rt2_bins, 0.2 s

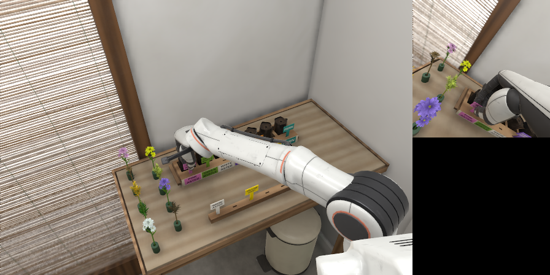R 664 226 103, 9 0 -100, 100 4 9, 0, tips 21 55 177, 34 76 178, 9 78 178, -14 61 79, -31 59 72. Base. Camera -79 356 918, 70 -19 -68, -33 -94 -8

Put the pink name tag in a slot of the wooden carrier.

0 128 128 128 128 128 128 247 128 126 128 128 130 128 128 130 128 128 128 128 128 128 128 128 128 128
